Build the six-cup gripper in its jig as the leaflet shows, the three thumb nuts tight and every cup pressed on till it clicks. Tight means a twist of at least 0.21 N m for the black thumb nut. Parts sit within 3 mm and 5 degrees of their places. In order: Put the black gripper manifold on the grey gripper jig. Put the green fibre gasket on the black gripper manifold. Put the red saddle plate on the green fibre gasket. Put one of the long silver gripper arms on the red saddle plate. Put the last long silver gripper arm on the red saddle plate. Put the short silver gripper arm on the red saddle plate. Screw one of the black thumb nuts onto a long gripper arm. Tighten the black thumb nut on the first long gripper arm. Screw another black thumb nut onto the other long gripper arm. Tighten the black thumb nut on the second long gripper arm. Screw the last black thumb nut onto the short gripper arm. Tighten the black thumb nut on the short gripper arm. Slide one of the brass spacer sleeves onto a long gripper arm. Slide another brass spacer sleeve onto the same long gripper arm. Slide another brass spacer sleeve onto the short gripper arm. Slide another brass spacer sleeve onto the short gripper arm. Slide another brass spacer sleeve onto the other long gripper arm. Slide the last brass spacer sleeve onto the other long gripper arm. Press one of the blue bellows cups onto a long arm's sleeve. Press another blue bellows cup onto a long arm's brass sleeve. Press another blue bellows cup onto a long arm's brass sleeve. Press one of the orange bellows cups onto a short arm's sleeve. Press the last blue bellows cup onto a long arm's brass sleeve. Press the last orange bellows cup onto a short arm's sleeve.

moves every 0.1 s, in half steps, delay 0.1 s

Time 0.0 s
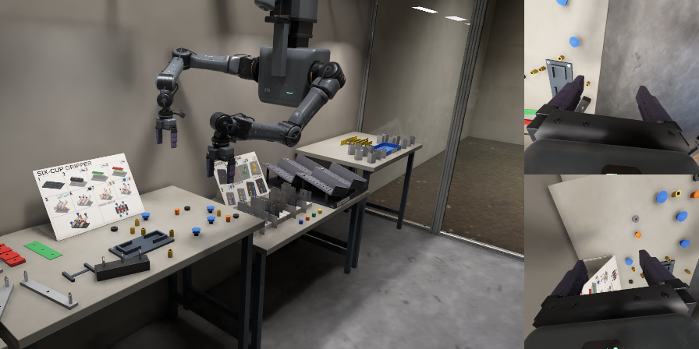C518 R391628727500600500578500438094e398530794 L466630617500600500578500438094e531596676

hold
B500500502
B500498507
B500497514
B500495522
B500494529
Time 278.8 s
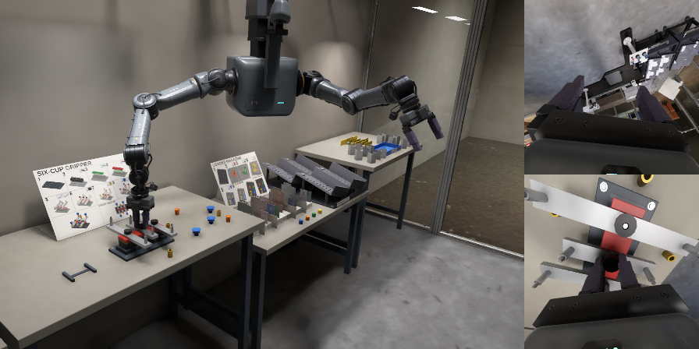C518 R389685619500600500596500472027e381575680 L649581594550583473583464542094e603561694

R499500503500604500500
R499500503500602500500
R499500503500578500500
R499500503500538500500
hold
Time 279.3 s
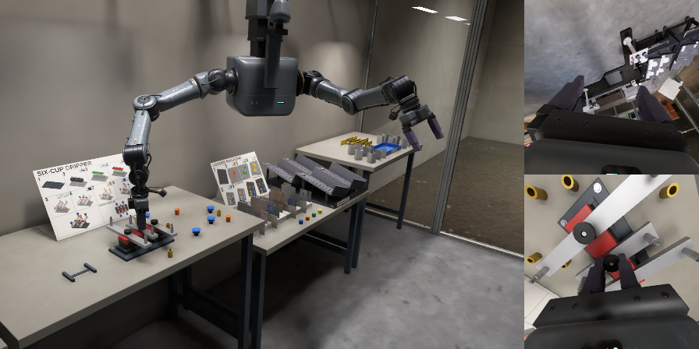C518 R389685619500600500537500407027e381577681 L649581595550583473583464542094e603560694

hold
R499500503500498500511
hold
hold
hold
R500500500
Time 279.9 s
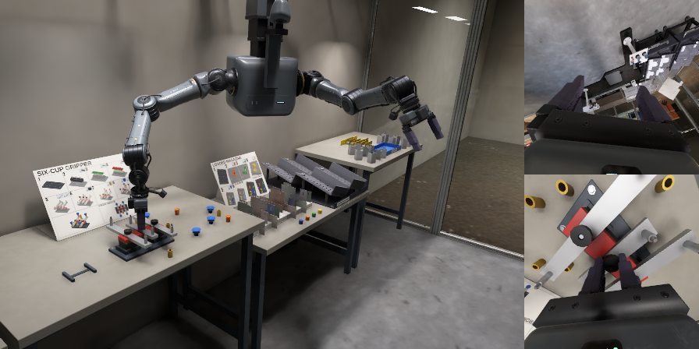C518 R389685619500600500532500405038e381577681 L649581595550583473583464542094e603560694

hold
R502500499500492500500
R502500499500456500500
R500500500500418500500
R500500500500402500500
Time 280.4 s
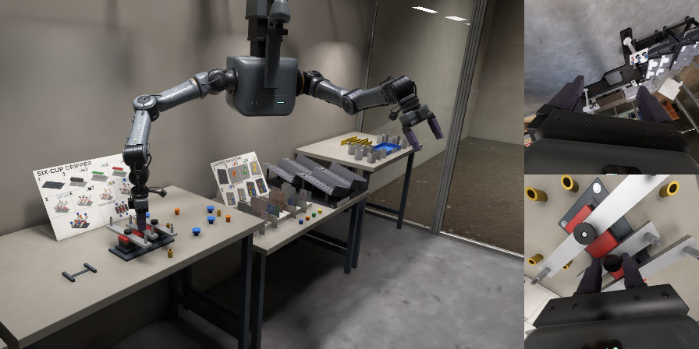C518 R389685619500600500546500411038e381577681 L649581595550583473583464542094e603560694

R500500500500398500500
R499500498500398500500
R500500500500398500500
R500500500500398500500
R500500500500398500500
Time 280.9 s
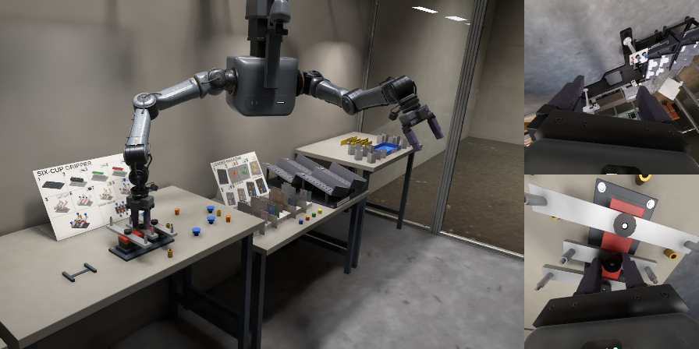C518 R389685619500600500600500498038e381574680 L649581595550583473583464542094e603560694

R500500500500398500500
R500500500501398502500
R500500500501398502500
R500500500500398500500
R500500500500398500500
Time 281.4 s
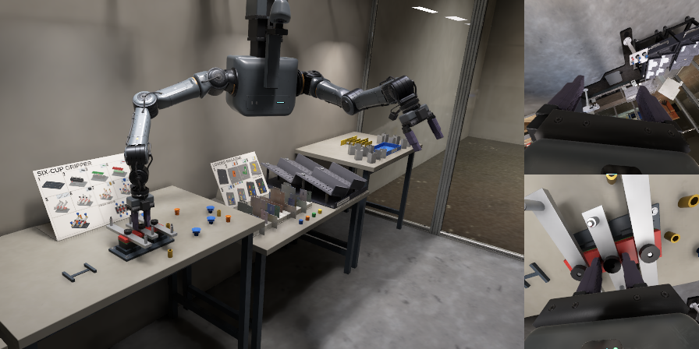C518 R389685619500600500557500582038e381573679 L649581595550583473583464542094e603560694

R500500500500398500500
R500498500500398500500e500488491
R500500500500398500500
R500500500500398500500
R500500500501398502500
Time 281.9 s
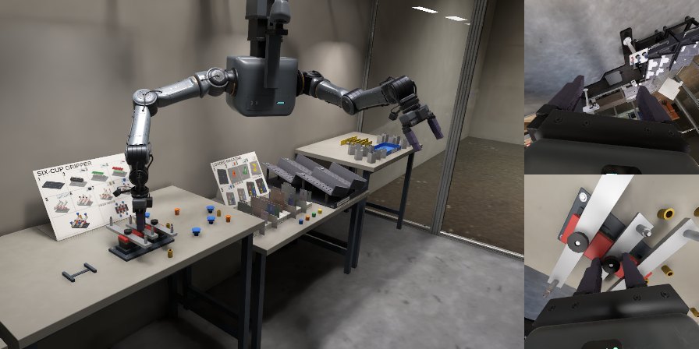C518 R389685619500600500464500593038e381571677 L649581595550583473583464542094e603561694

R500500500500398500500
R500500500500398500500
R500500500500398500500
R500500500500398500500
R500500500500398500500
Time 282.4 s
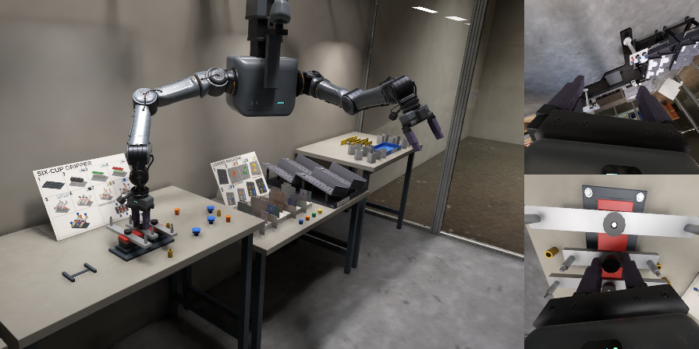C518 R389685619500600500405500531038e381570677 L649581595550583473583464542094e603561694

R500500500500398500500
R500500500500398500500
R500500500500398500500
R500500500500400500500
R500500500500406500500
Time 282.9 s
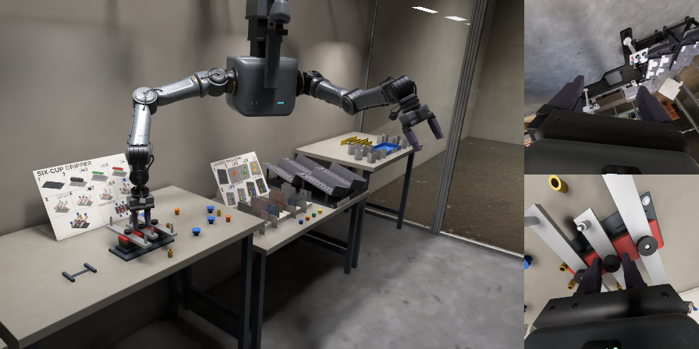C518 R389685619500600500421500438038e382569676 L649581595550583473583464542094e603561694

R498500501500442500500
R500500500500480500500
hold
hold
R500500500500500500462
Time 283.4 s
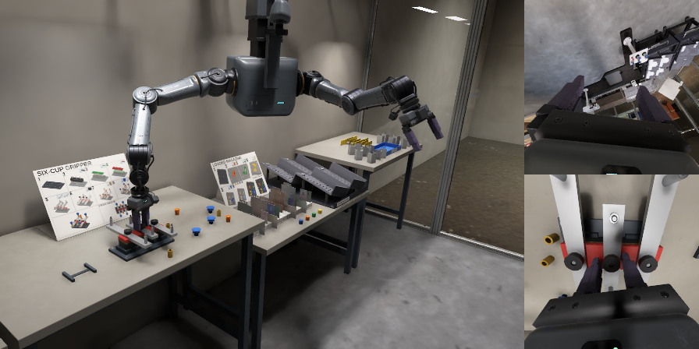C518 R389685619500600500457500410038e382568676 L649581595550583473583464542094e603561694

hold
hold
hold
hold
hold
R500500500500508500500
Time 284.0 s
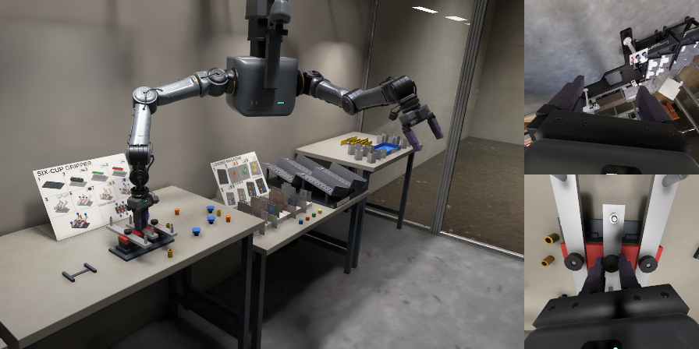C518 R389685619500600500457500410027e382568676 L649581595550583473583464542094e603561694

R500500500500544500500
R500500500500582500500
R500500500500600500500
R500500500500602500500
R499500498500602500500e501498502
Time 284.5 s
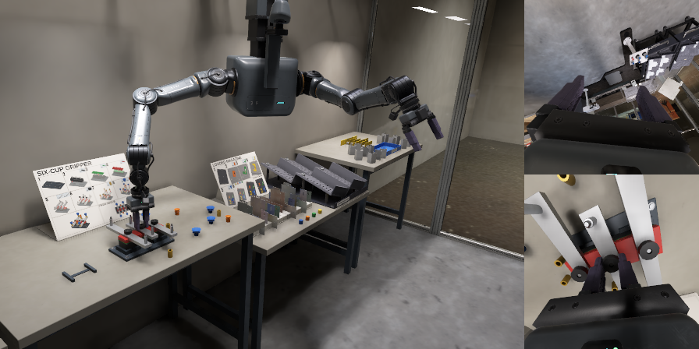C518 R389685619500600500417500444027e381569676 L649581595550583473583464542094e603561694

R499500498500602500500
R497500499500602500500
R497500499498602501500
R497500499498602501500
R497500499500604500500
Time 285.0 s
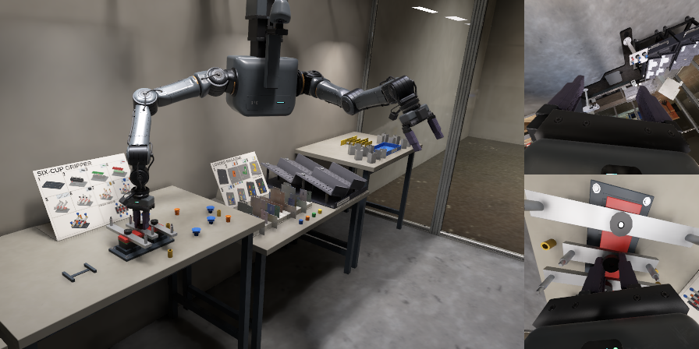C518 R389685619500600500411500546027e381570677 L649581595550583473583464542094e603561694

R497500499498604501500
R496500500498602501500
R496500500500602500500
R496500500500602500500
R496500500498602501500
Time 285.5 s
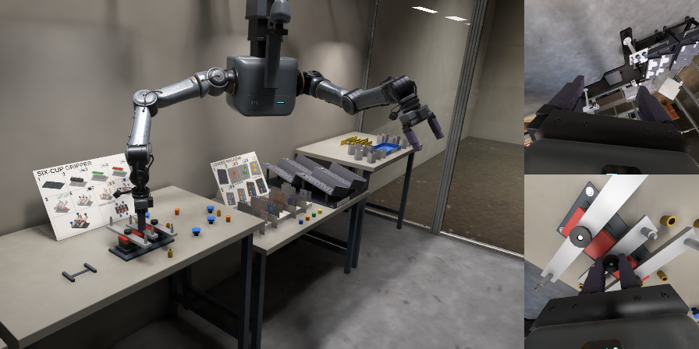C518 R390686619500600500480500598027e381572678 L649581595550583473583464542094e603560694

R496500500498602501500
R496500502498602501500
R496500502498602501500e497498504
R496500502498602501500
R496500502498602501500
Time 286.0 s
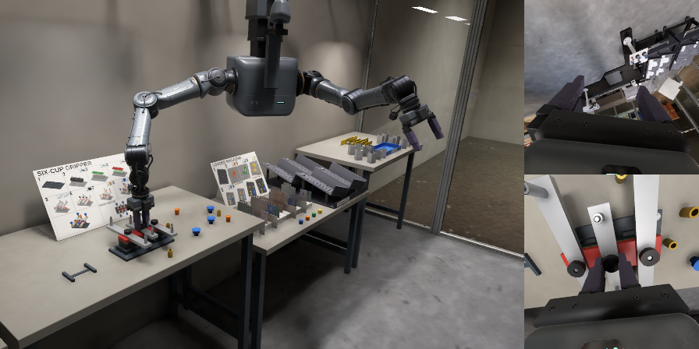C518 R390686619500600500570500571027e381573678 L649581594550583473583464542094e603560694

R496500502498602501500
R497500504498602501500
R497500504498602501500
R497500504500602500500
R497500504500602500500
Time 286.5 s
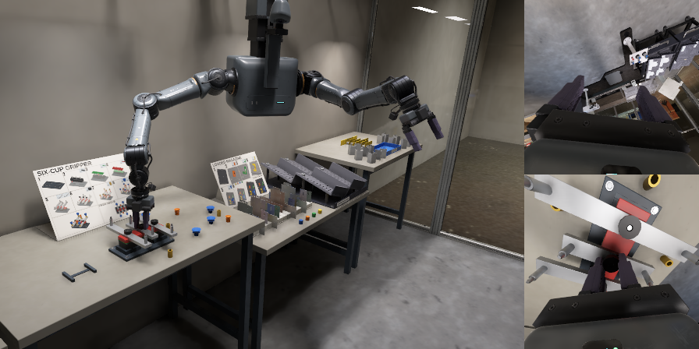C518 R389686619500600500598500481027e381575680 L649581594550583473583464542094e603560694

R499500503500602500500
R499500503500602500500e499502503
R499500503500594500500
R499500503500558500500
R499500503500520500500
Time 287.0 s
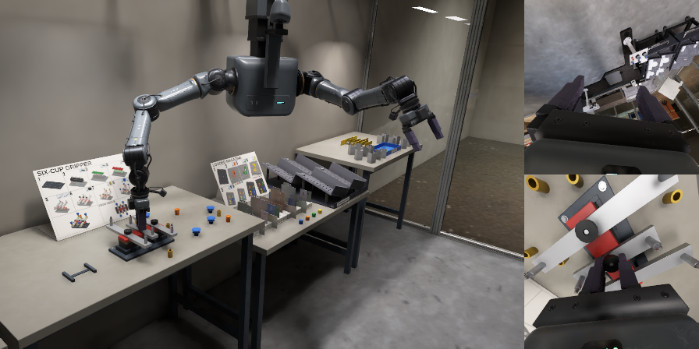C518 R389686619500600500536500407027e381577681 L649581595550583473583464542094e603561694

hold
hold
R499500503500500500511
hold
hold
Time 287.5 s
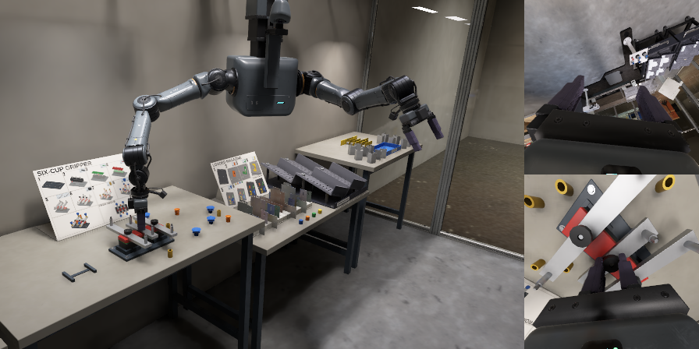C518 R389686619500600500532500405027e381577681 L649581594550583473583464542094e603561694

hold
R502500499500492500500
R502500499500456500500
R502500499500416500500
R500500500500400500500
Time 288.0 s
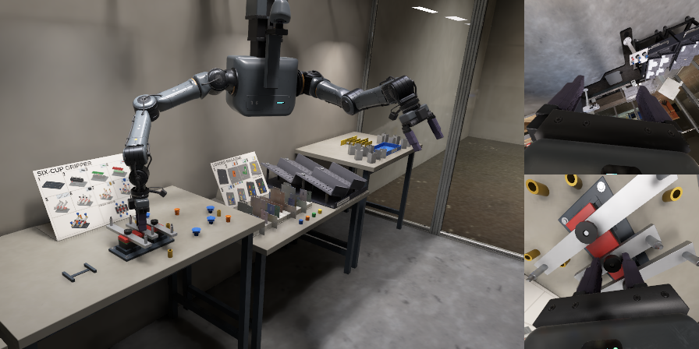C518 R389686619500600500553500416038e381577681 L649581595550583473583464542094e603561694

R499498498500398500500
R499498498500398500500
R500500500500398500500
R501500502500398500500
R500500500500398500500
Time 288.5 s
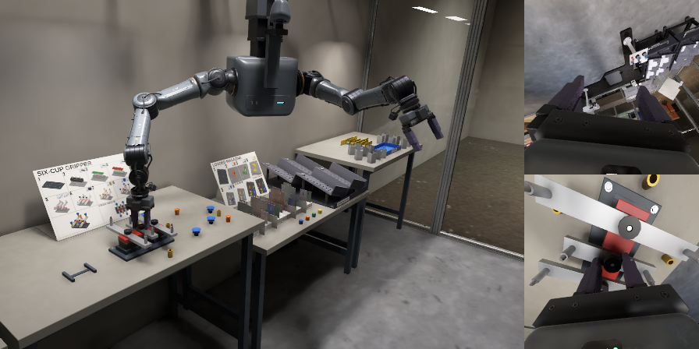C518 R389686619500600500600500498038e381575680 L649581595550583473583464542094e603561694

R499500498501398502500
R500500500501398502500
R501500502500398500500
R500500500500398500500
R499498498500398500500
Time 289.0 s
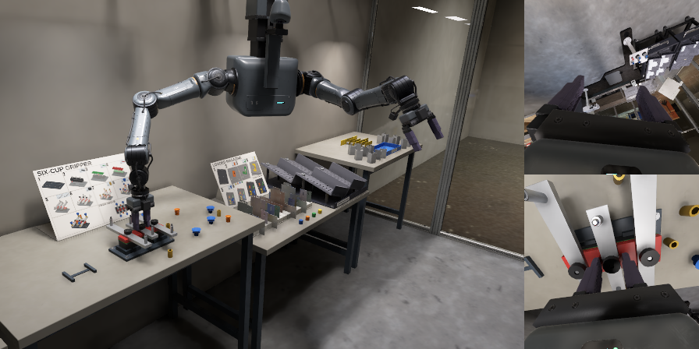C518 R389686619500600500557500582038e381573679 L649581595550583473583464542094e603561694

R500498500500398500500
R500500500501398502500
R500500500501398502500
R500500500500398500500e501488493
R500500500500398500500
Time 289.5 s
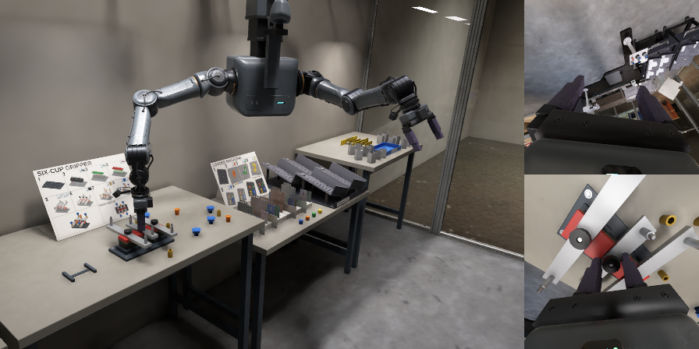C518 R389685619500600500464500593038e381572678 L649581595550583473583464542094e603561694

R500500500500398500500
R501500502500398500500
R500500500500398500500
R499500498500398500500
R500500500500400500500
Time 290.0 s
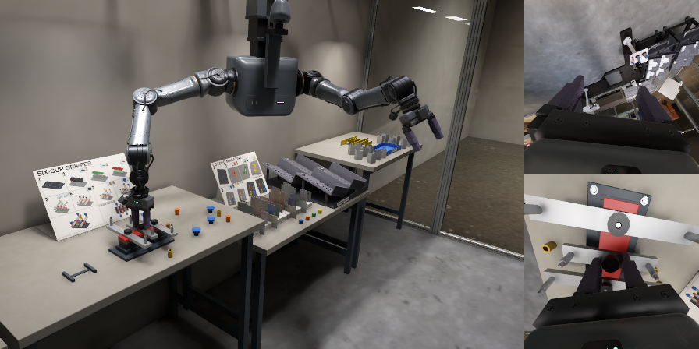C518 R389685619500600500401500512038e381570677 L649581595550583473583464542094e603560694

R500500500500400500500
R500500500500398500500
R500498500500398500500
R498500501501398502500
R500500500501404502500
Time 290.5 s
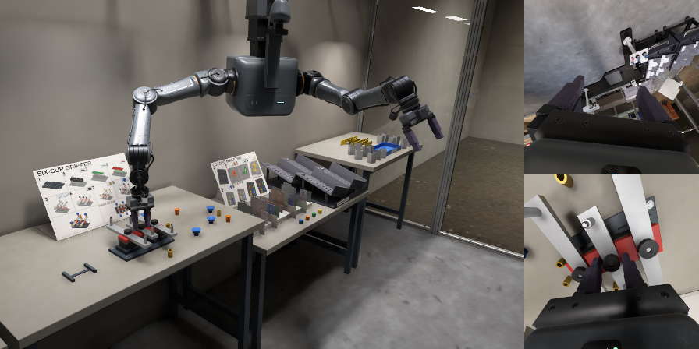C518 R389685619500600500427500431038e382569676 L649581595550583473583464542094e603560694

R500500500500442500500
R500500500500480500500
hold
hold
R500500500500502500462
hold
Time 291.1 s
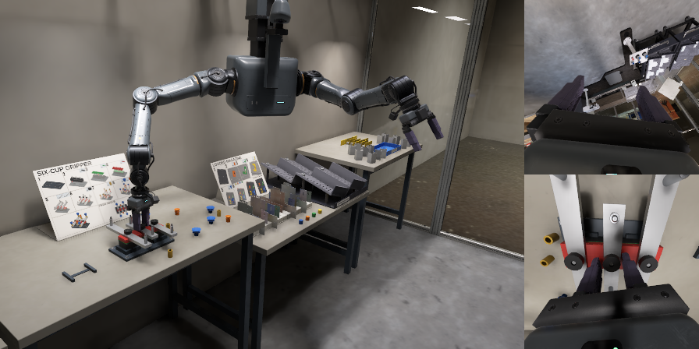C518 R389685619499600500457500410038e382568676 L649581595550583473583464542094e603560694

hold
hold
hold
hold
R500500500500506500500
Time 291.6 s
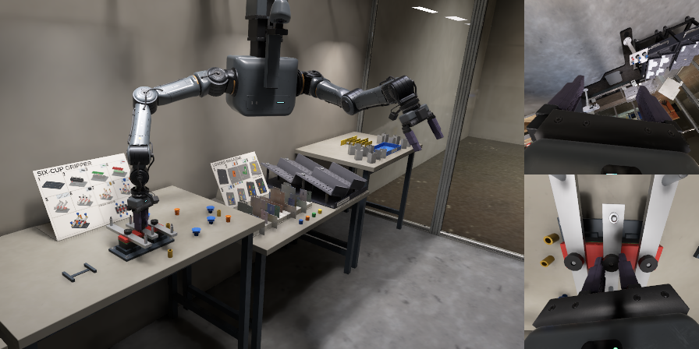C518 R389685619499600500456500410027e382568676 L649581595550583473583464542094e603560694

R500500500499544498500
R500500500499582498500
R500500500500598500500
R499500498500602500500
R499500498500602500500
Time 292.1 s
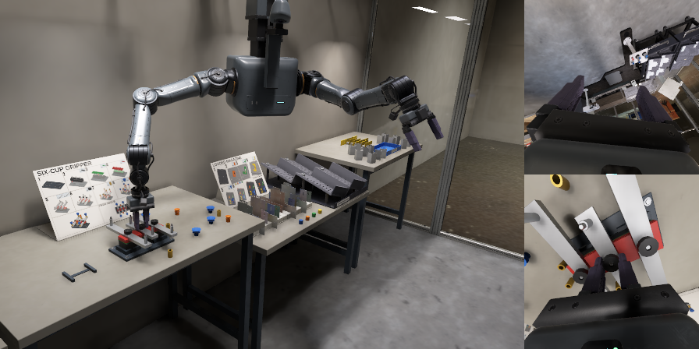C518 R389685619500600500412500452027e382569676 L649581595550583473583464542094e603560694

R499500498498602501500
R499500498497602499500
R497500499498602501500e498498501
R496500497498602501500
R496500497498602501500
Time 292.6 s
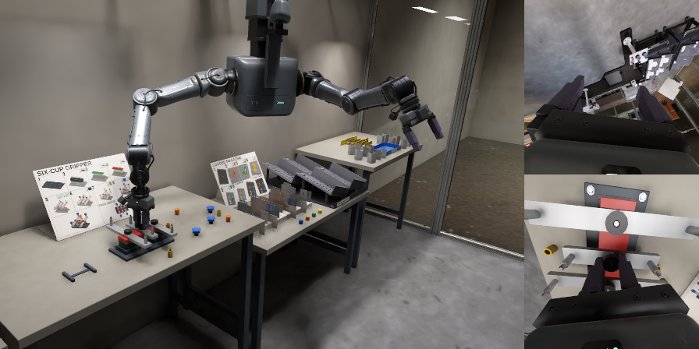C518 R390686619500600500411500546027e381570677 L649581595550583473583464542094e603561694

R496500497498602501500
R495500498498602501500
R496500500498602501500
R496500500498602501500
R496500500498602501500
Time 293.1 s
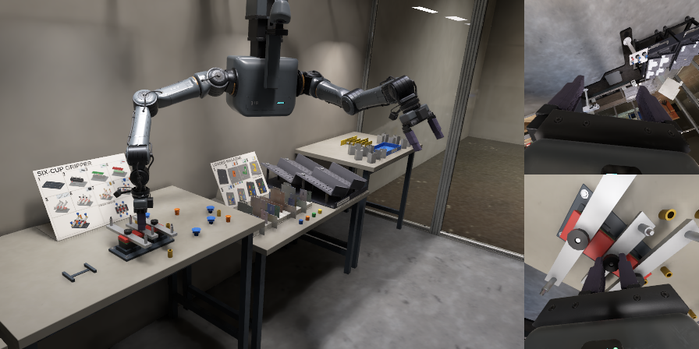C518 R390686619500600500498500600027e381572678 L649581595550583473583464542094e603561694

R494500501498602501500
R494500501498602501500
R495500503498602501500
R495500503498602501500
R495500503500602500500
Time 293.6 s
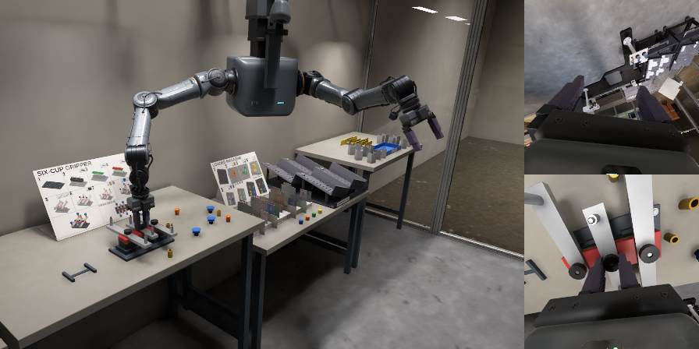C518 R390686619500600500576500565027e381574679 L649581594550583473583464542094e603561694

R496500504500602500500
R497500504500594500500e499498503
R497500504500558500500
R497500504500522500500
hold
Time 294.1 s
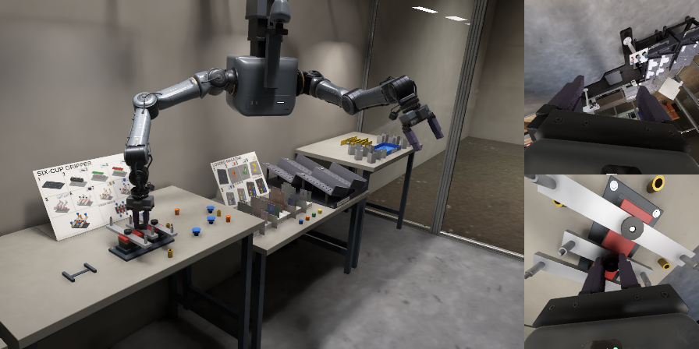C518 R389686619500600500600500496027e381574679 L649581594550583473583464542094e603560694

hold
R497500504501500502513
hold
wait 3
R501500502500500500500
R502500499
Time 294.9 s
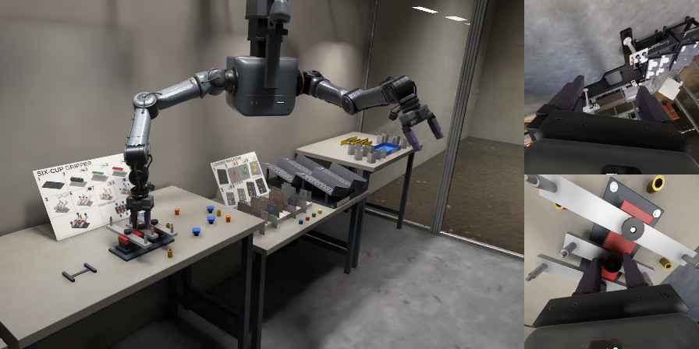C518 R389686619500600500600500496040e381574680 L649581595550583473583464542094e603560694

hold
hold
R495468507499494498496
R488440513497486495500
R477442521496478491500
R474462529495470489500
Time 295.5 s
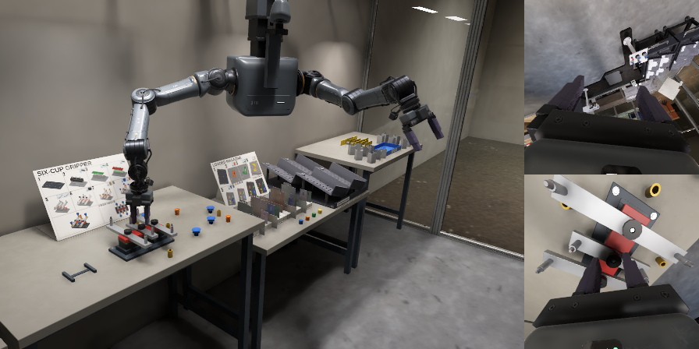C518 R388679620502600499600498501040e378568682 L649581595550583473583464542094e603560694

R471478532492466488500
R470486533492466488500
R470492533492468488500
R470496530490468489500
R470500530488468490500
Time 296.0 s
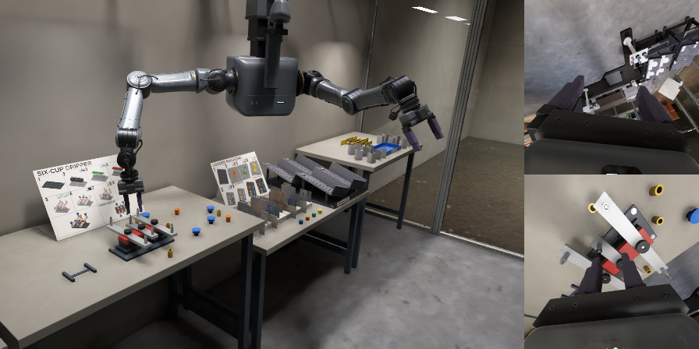C518 R379673630514599494593489534036e372551689 L649581595549583473583464542094e603560694

R469502531488468490500
R469502531488468490500
R470502530486468489500
R472506529484468490500
R473510531485468492500
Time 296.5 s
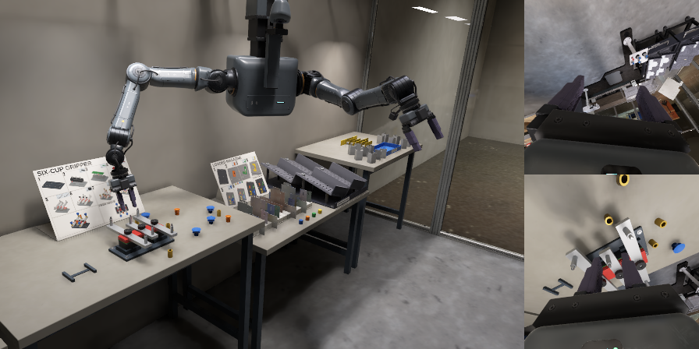C518 R371673638527596488577486563036e371545692 L649581595549583473583464542094e603560694

R475512530485470492500
R476516528483470493500
R479524526483470493500
R486534525483470493500
R496552520484472495500
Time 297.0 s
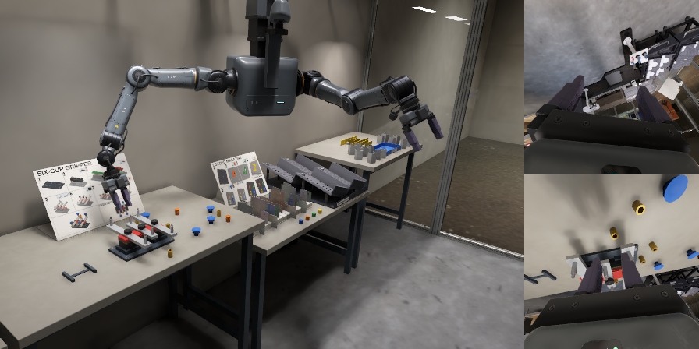C518 R364678646538591483554493584036e371551692 L649581595549583473583464542094e603560694

R508566512484476495500
R519568502489486496500
R521556494496494500500
R514530493
hold
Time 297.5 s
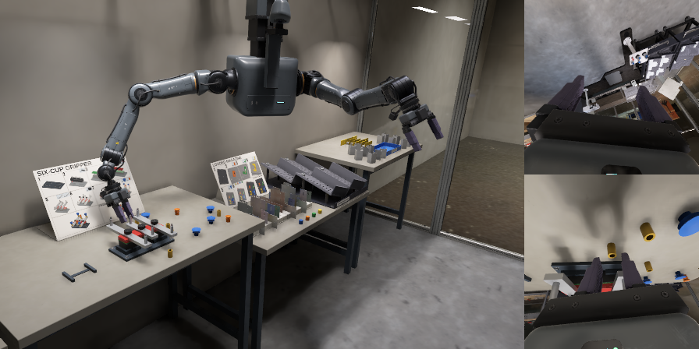C518 R367693648544588481540500592036e372566692 L649581595550583473583464542094e603560694

R497500499
hold
R502502499
R506512499499500498500
R512524496
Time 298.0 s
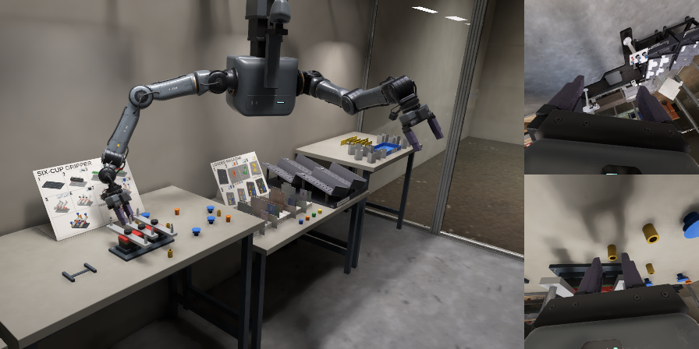C518 R368694647543588481540500592036e373567692 L649581595550583473583464542094e603560694

R517530494
R516530492
R511524495
R507516496
hold
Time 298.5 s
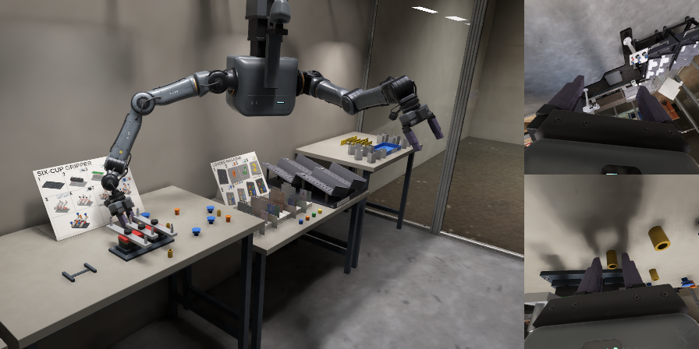C518 R372702646544587481540500592036e375575691 L649581595550583473583464542094e603560694

hold
hold
R501500502500502500464
hold
R500500500
hold
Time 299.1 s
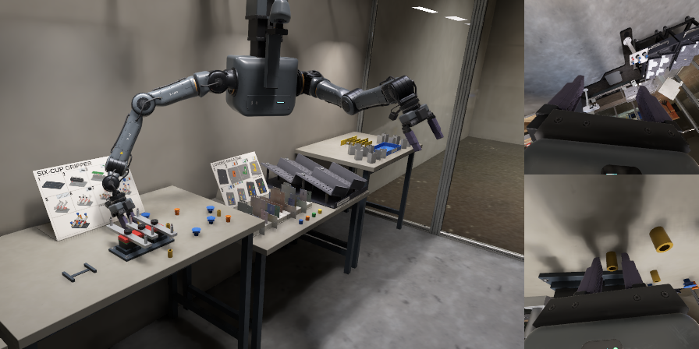C518 R372702646544588480541500591036e375575691 L649581595550583473583464542094e603560694

hold
hold
hold
hold
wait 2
R487476506
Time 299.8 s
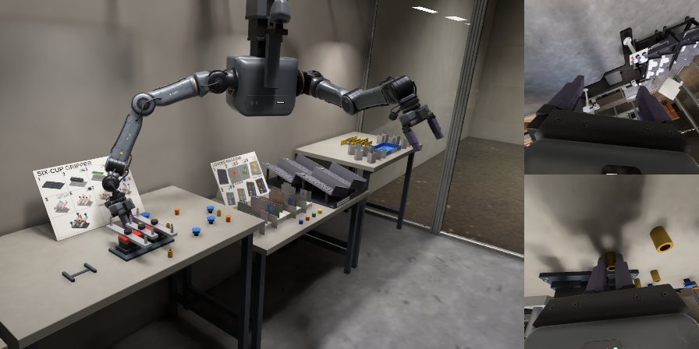C518 R372702646544588480541500591017e375575691 L649581595550583473583464542094e603560694

R474448511
R462428508
R462422505502502499500
R464418495500506500500
R463420480500508500500
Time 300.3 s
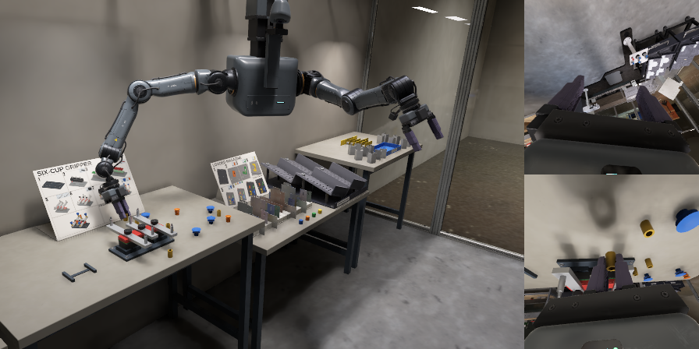C518 R364686648543588480542500591017e371562692 L649581595550583473583464542094e603560694

R472432458500514500500
R483448435499520498500
R493468423499520498500
R498482420500520500500
R501498435500518500500
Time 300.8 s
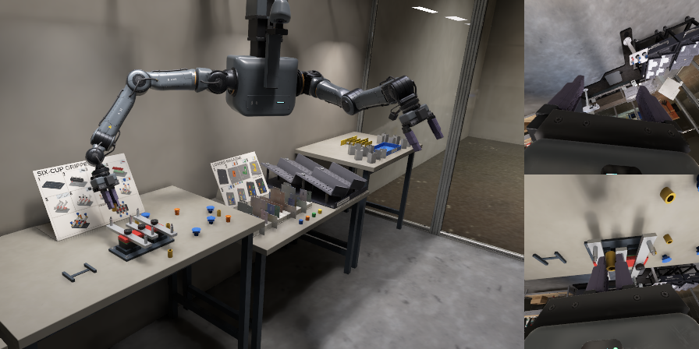C518 R358671632540588473556500583017e371552691 L649581595550583473583464542094e603560694

R500508451500514500500
R500508473
R500504491498502501500
hold
hold
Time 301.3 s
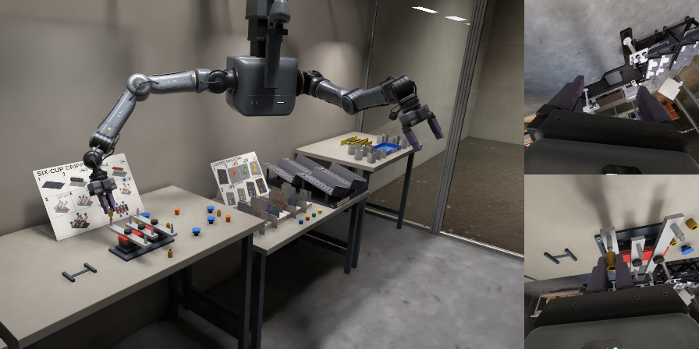C518 R359672623537587469563501578017e372557690 L649581595550583473583464542094e603560694

hold
R498502501
R498508501
R500516500
R500516500
R499512498
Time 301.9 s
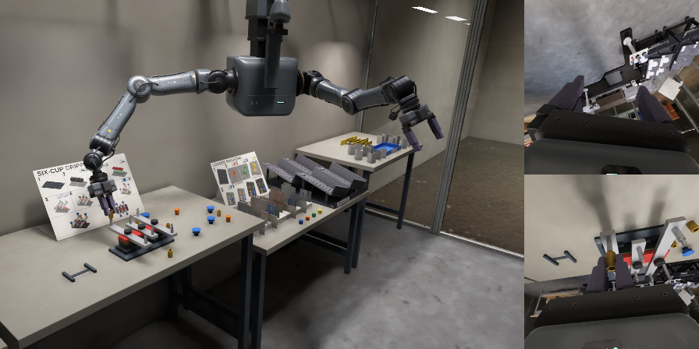C518 R358675623538587469562501578017e372560690 L649581595550583473583464542094e603560694

R499510498
R500506500
R500502500
hold
hold
R500508500
